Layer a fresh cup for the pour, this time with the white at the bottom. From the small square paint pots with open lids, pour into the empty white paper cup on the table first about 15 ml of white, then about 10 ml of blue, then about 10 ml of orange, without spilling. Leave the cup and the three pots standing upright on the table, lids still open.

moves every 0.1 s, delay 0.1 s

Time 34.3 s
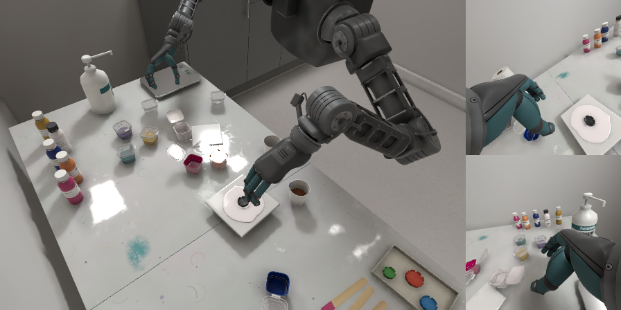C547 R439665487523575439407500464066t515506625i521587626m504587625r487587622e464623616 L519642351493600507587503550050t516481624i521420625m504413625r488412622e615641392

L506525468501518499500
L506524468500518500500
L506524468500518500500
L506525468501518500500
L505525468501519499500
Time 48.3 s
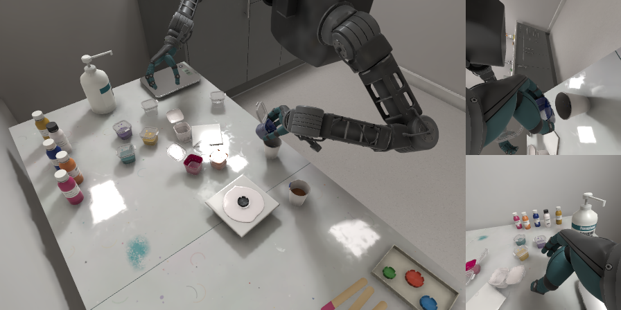C547 R439665487523575439407500465066t515506625i521587626m504587625r487587622e464623616 L528669431444581520465498406044t515485625i520427626m504426626r488428622e627653409

L498494501494500484500
L499495501494500483500
L501497500495500483500
L502498500495501484500
L501499499495501486500
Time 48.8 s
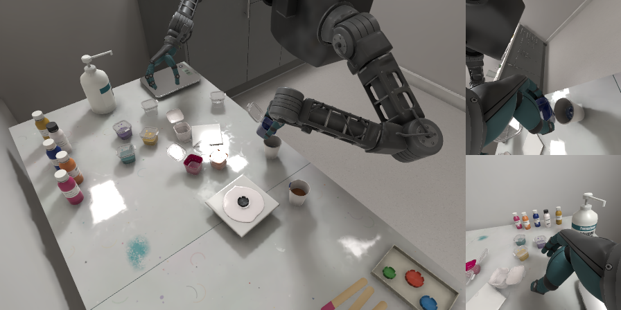C547 R439665487523575439407500464066t515506625i521587626m504587625r487587622e464623616 L529667430472596510465499406044t515485625i520427626m504426626r488428622e615641392

L500499499496500489500
L500499500497500492500
L499500501498500494500
L499500501498500495500
L499500501498500496500
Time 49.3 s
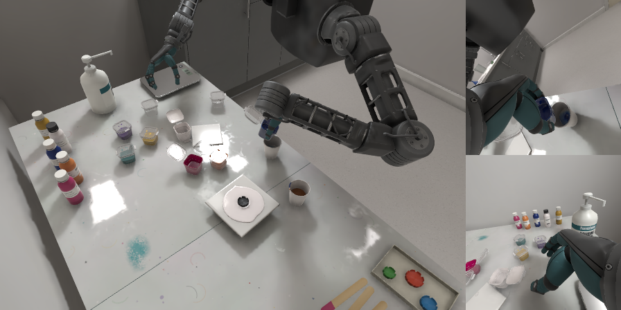C547 R439665487523576439407500464066t515506625i521587626m504587625r487587622e464623616 L529667430487599504465499406044t515485625i520427626m504426626r488428622e607640388

L498499499499499496500
L497498495499497495500
L495496489499492495500
L494494483499487496500
L493493477499484496500
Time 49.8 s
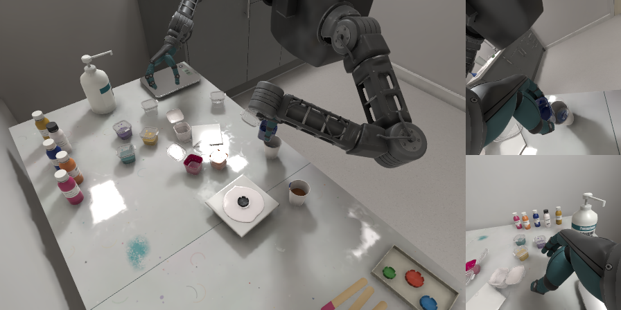C547 R439665487523576439407500464066t515506625i521587626m504587625r487587622e464623616 L528666425496600501476500403044t515485625i520427626m504426626r488428622e605639387

L493493474499483496500
L493493471499483496500
L495495467500483496500
L497498461500482497500
L499501457501482498500
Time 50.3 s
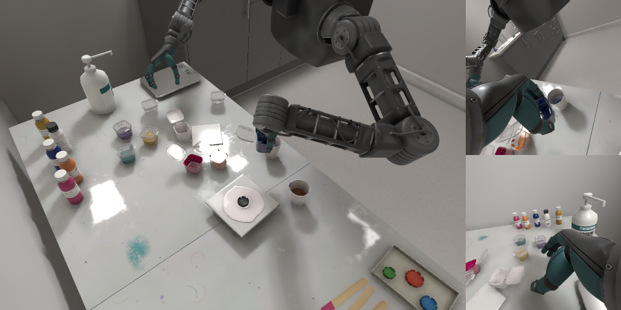C547 R439665487523575439407500464066t515506625i521587626m504587625r487587622e464623616 L525663408503600501509500400044t515485625i520427626m504426626r488428622e609633385

L500502454501482499500
L500502453500482499500
L500501453500483498500e506491499
L501501454501483498500e504493499
L501501453501482498500e501495499
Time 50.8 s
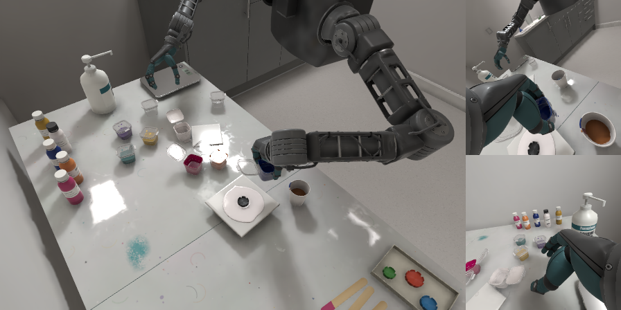C547 R439665487523575439407500464066t515506625i521587626m504587625r487587622e464623616 L526663383505600504541502409044t515485625i520427626m504426626r488428622e614628385

L500502453500482498500e498496498
L499502453500482498500
L500502454501482499500t501492499i500504499m501504499r499501500
L500502454501482499500
L500502453500482498500
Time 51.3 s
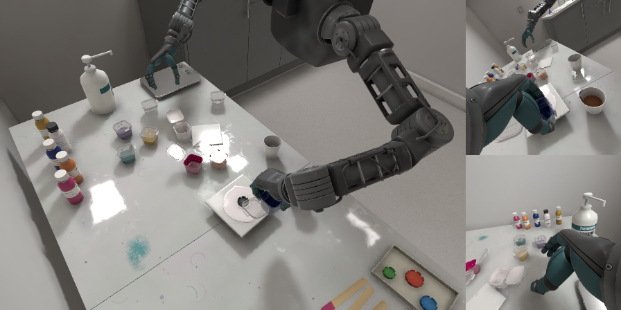C547 R439665487523575439407500464066t515506625i521587626m504587625r487587622e464623616 L527664357505599509570503428044t516486625i521428625m505426626r487428622e611627384

L500502453500483498500
L500502453500483498500
L500502454500482498500
L500504455500482498500
L500512459500483499500
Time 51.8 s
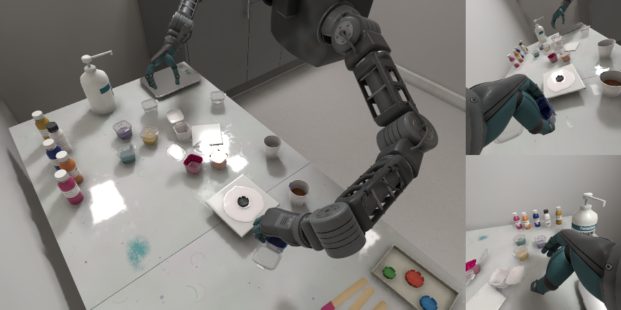C547 R439665487523575439407500464066t515506625i521587626m504587625r487587622e464623616 L528666332505599512590501456044t516486625i521428625m505426626r487428622e600629381

L499521464500483499500
L500533473500485499500
L500539481499487500500
L500537489499491500500t499491499m500503499
L500528494499495500500
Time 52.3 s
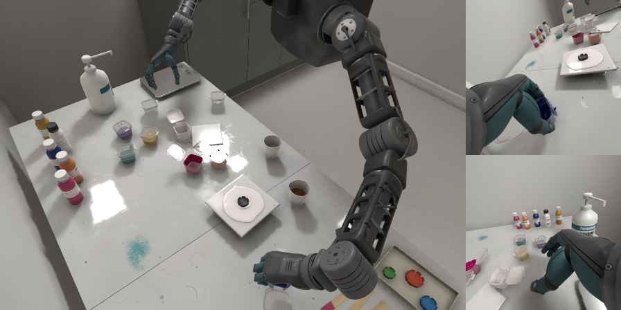C547 R439665487523576439407500464066t515506625i521587626m504587625r487587622e464623616 L528682319503599514598500480044t516486625i521428625m505426626r487428622e592633382

L499518498
L500510499
hold
hold
hold
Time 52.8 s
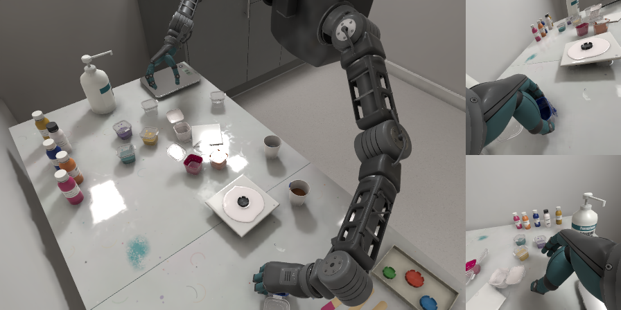C547 R439665487523575439407500464066t515506625i521587626m504587625r487587622e464623616 L528687318502599514598500481044t516486625i521428625m505426625r487428622e591635382

L500500500
hold
hold
Lt499494499i500503499m500502499
Lt500498500i500501500m500501500
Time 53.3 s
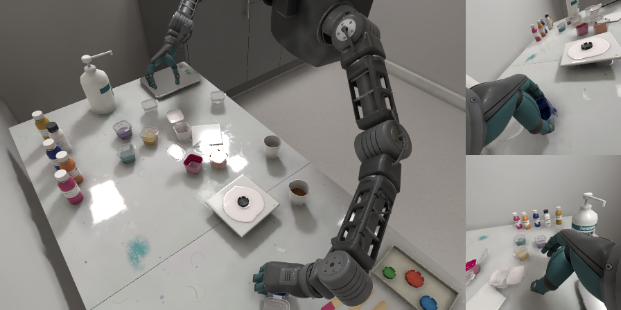C547 R439665487523575439407500464066t515506625i521587626m504587625r487587622e464623616 L528687318502599514598500481044t516486625i521428625m504426625r487428622e591635382

Lt500501500i500499500m500499500r500499500
Lt500503500i500496500m500496500r500496500
Lt500505500i500493500m500493500r500493500
Lt500510500i500486500m500488500r500486500
Lt500506500i500489500r500488500
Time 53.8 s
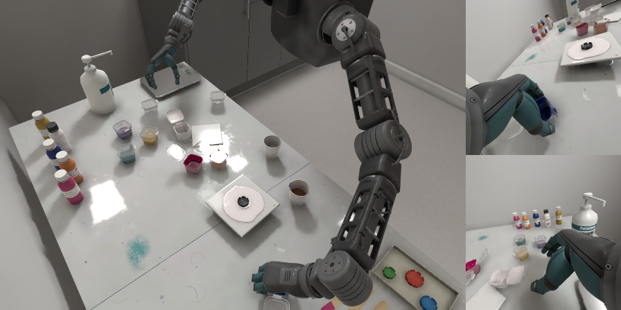C547 R439665487523575439407500464066t515506625i521587626m504587625r487587622e464623616 L528687318502599514598500481059t515492625i521419625m504418626r487420622e591635382

Lt500502500
hold
hold
hold
hold
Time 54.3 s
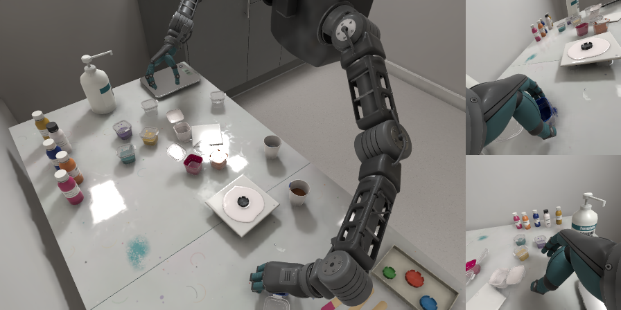C547 R439665487523575439407500464066t515506625i521587626m504587625r487587622e464623616 L528687318502599514598500481067t515494625i521413625m504412625r487413622e591635382

L500499500
L500493499
L499486498
L499477496
L499471494
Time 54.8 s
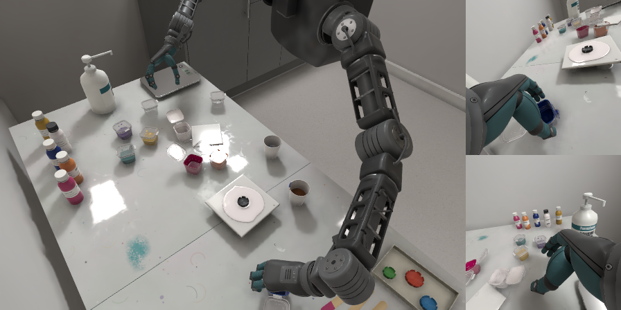C547 R439665487523575439407500464066t515506625i521587626m504587625r487587622e464623616 L528682318502599514598500481067t515494625i521413625m504412625r487413622e591633382

L499465494
L498465496
L499470498r501500500
L500479499
L500489500
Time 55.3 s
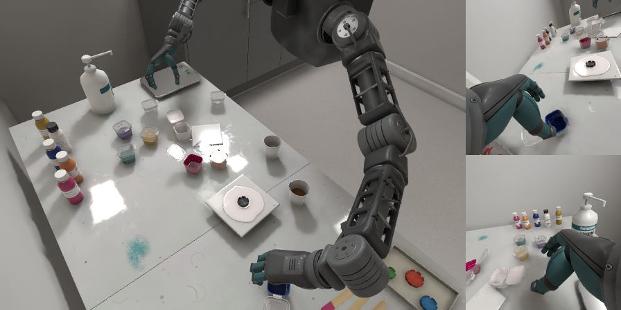C547 R439665487523575439407500464066t515506625i521587626m504587625r487587622e464623616 L528665316502599514598500481067t515494625i521413625m504412625r488412622e590627380

hold
L500500500
hold
B499500501
B497499510
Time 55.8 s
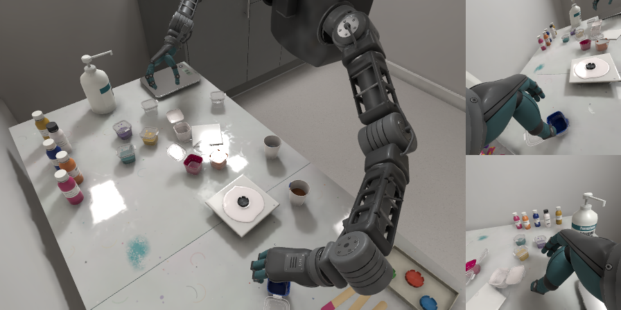C547 R439665487523575439407500464066t515506625i521587626m504587625r487587622e464623616 L528664316502599514598500481067t515494625i521413625m504412625r488412622e590627380

B492498525
B485498542
B480497555
B477497564
B476498568
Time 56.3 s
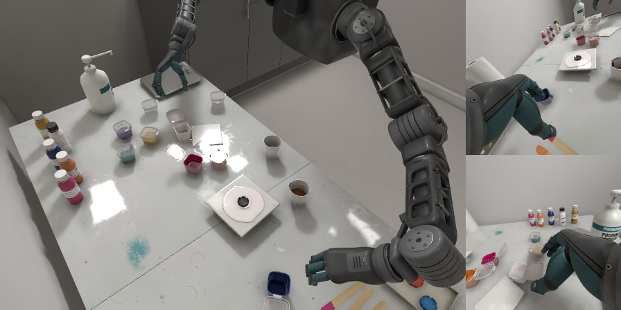C547 R452665472533575444414500449066t515506625i521587626m504587625r487587622e456623603 L568664317500599514600500498067t515494625i521413625m504412625r488412622e619627391

B476499567
B478501562
B481502553
B486501539
B492501523
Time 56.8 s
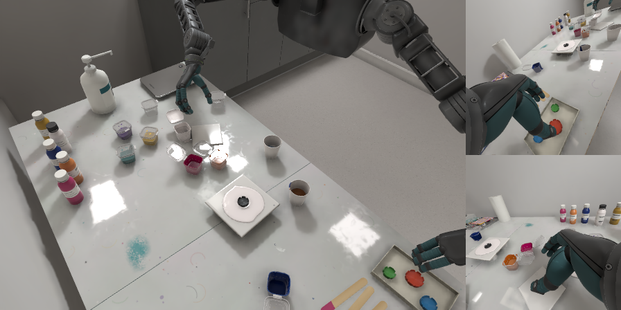C547 R475665455545575452426500432066t515506625i521587626m504587625r487587622e450623583 L621664328497599513598501519067t515494625i521413625m504412625r488412622e654627411

hold
hold
hold
hold
hold
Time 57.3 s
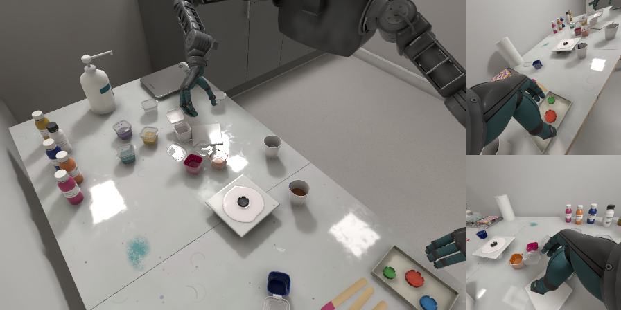C547 R476665454545576452427500431066t515506625i521587626m504587625r487587622e450623582 L623665329497599513598501520067t515494625i521413625m504412625r488412622e656627412

hold
hold
hold
R502501493502498502500
R504502484504496505500
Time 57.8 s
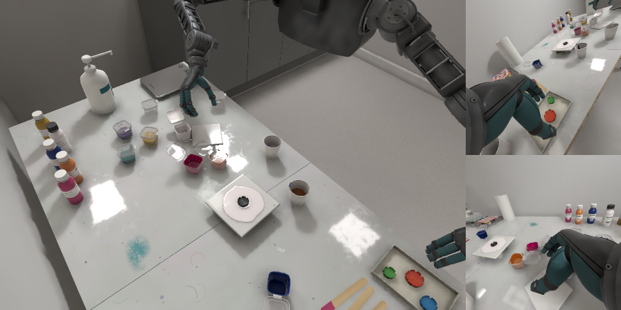C547 R476665453545576454428500430066t515506625i521587626m504587625r487587622e450623580 L624665330497599514598500521067t515494625i521413625m504412625r488412622e656627412

R507502474505494507500
R508503468506493509500
R509504466508492510500
R509504466508491510500
R509504465507491510500
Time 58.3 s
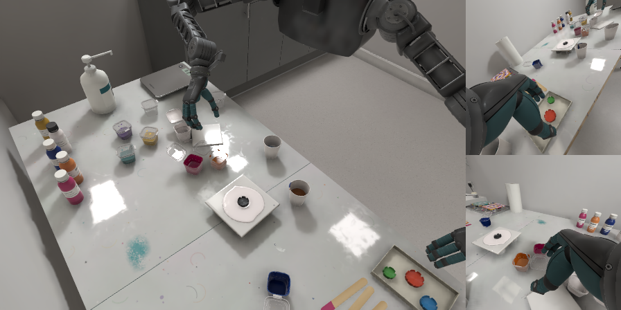C547 R480667437537588470439498421066t515506625i521587626m504587625r487587622e448626558 L624664329497599513598500521067t515494625i521413625m504412625r488412622e656627412

R510504465508492510500
R510504466508492510500
R509504467507492510500
R507503473505494508500
R506502481504496506500
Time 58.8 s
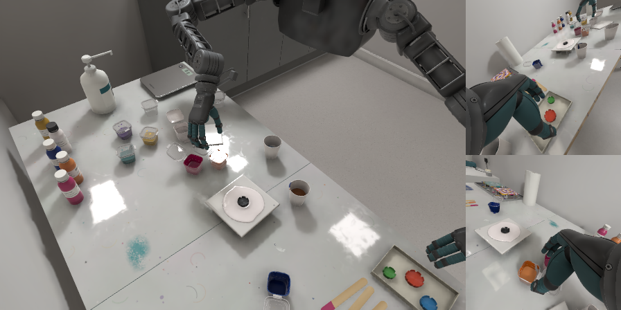C547 R485670420524596486452500412066t515506625i521587626m504587625r487587622e453624534 L624664329497599513598500521067t515494625i521413625m504412625r488412622e656627412

R503501491502498503500
R501501497
hold
hold
R503505500501502502500
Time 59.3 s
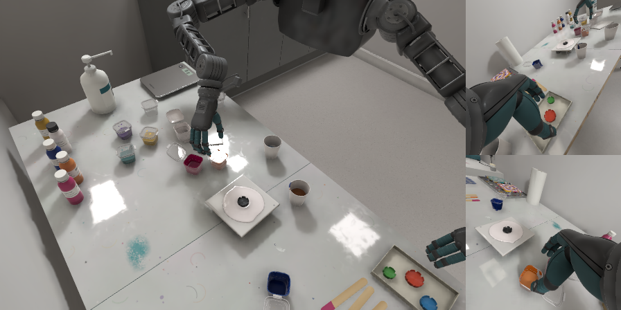C547 R486670417521597489453500412066t515506625i521587626m504587625r487587622e454624531 L624665329497599513598500521067t515494625i521413625m504412625r488412622e656627412

R506511499503505504500
R509518497504507506500
R509524496503507506500
R508528497502505504500
R506528498
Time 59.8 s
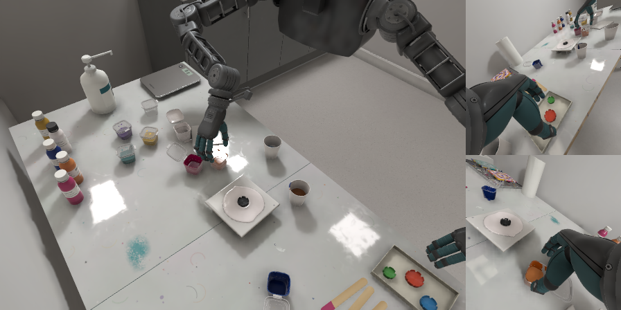C547 R489681416512599492444500417066t515506625i521587626m504587625r487587622e458627524 L624664329497599513598500521067t515494625i521413625m504412625r488412622e656627412

R503521498
R502513498
R501507499
hold
hold
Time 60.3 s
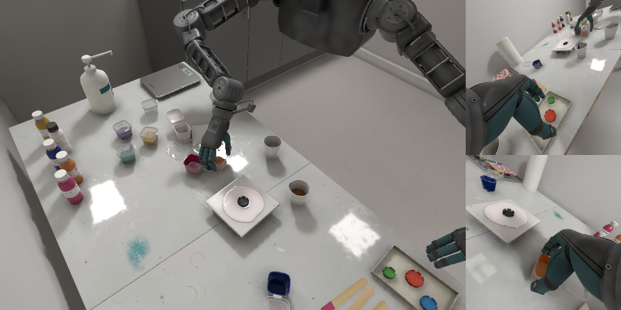C547 R491688416512599492444500417066t515506625i521587626m504587625r487587622e460630523 L624664329497599513598500521067t515494625i521413625m504412625r488412622e656627412

hold
hold
Rt500505500i500496500m500495500r500495500
hold
Ri500496500m500495500r500495500
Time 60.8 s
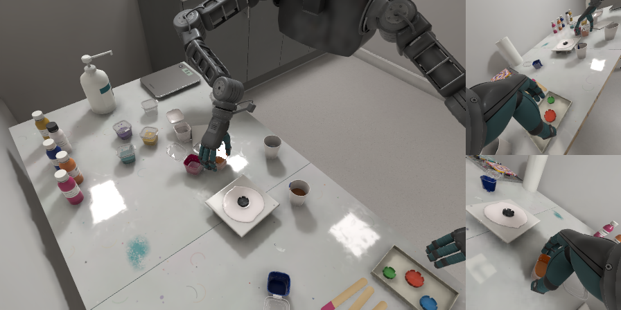C547 R490688416512599492444500417061t515509625i521585626m504584625r487585622e460630523 L624664329497599513598500521067t515494625i521413625m504412625r488412622e656627412

Rt500504500i500496500m500495500r500495500
Rt500504500i500495500m500495500r500495500
Rt500504500i500495500m500495500r500495500
Rt500504500i500495500m500495500r500495500
Rt500504500i500494500m500495500r500495500
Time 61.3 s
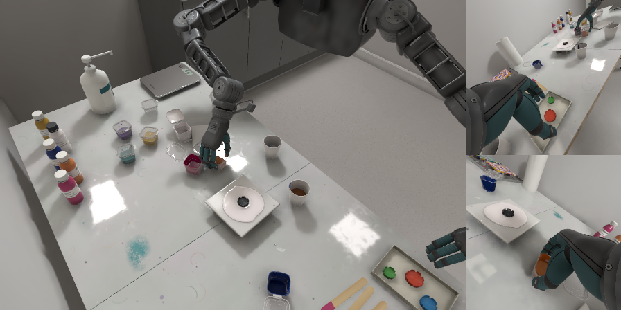C547 R490688416512599492444500417048t515514625i521577626m504577625r487576622e460630523 L624664329497599513598500521067t515494625i521413625m504412625r488412622e656627412

Rt500499500i500494500m500501500r500495500
Ri500494500m500501500r500494500
Rt500503500i500499500m500499500r500499500
Rt500509499i500498499m500496499r500499500
Rt500511499i500498499r500499499
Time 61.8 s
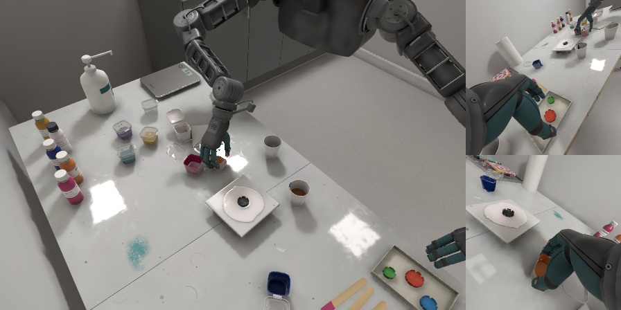C547 R490688416512599492444500417045t516514625i521573626m504575625r487573622e460630523 L624664329497599513598500521067t515494625i521413625m504412625r488412622e656627412

Ri500496499
Rm500497500
Rr500499500
hold
R500499500
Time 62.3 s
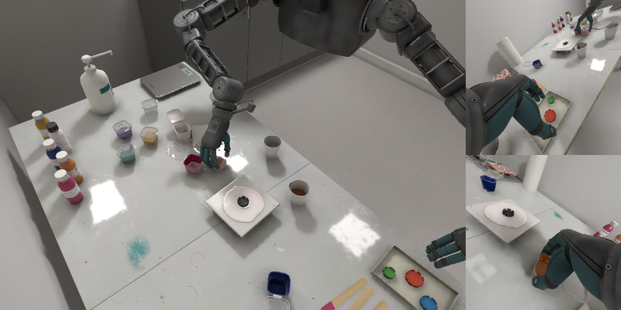C547 R490688416512599492444500417044t516515625i521573625m504575626r487573622e460630523 L624664329497599513598500521067t515494625i521413625m504412625r488412622e656627412

R500493500
R501485501
R504474502500498500500
R509467503500496500500
R514466504501493501500
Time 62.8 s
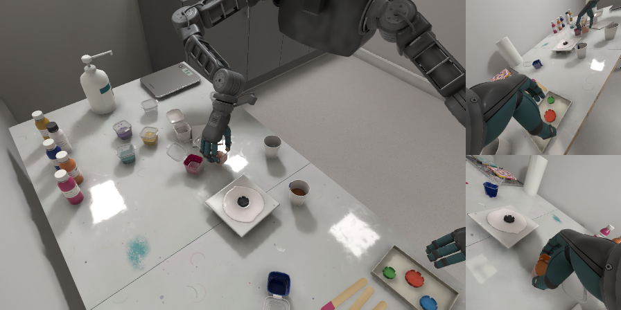C547 R492678417512599492446500416044t516515625i521573625m504575626r487573622e458625523 L624664329497599513598500521067t515494625i521413625m504412625r488412622e656627412

R518472505501489502500
R518482506501486502500
R517492506501485503500
R516496505501484504500
R517497505502484504500
